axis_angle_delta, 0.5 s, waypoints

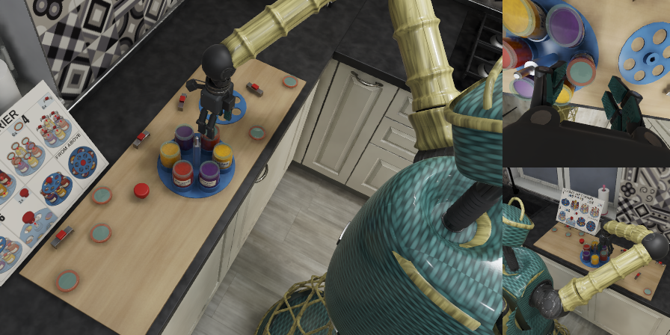R 660 -132 1041, 0 0 -100, 1 -100 0, 73. Base. Camera 233 544 2036, 22 -51 -83, -84 -54 11

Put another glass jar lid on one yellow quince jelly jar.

position: -6.3 -9.1 -0.3; rotation: 0.00 0.01 -1.00 20.1; gripper: 7.2
base: 0.0 0.0 0.0
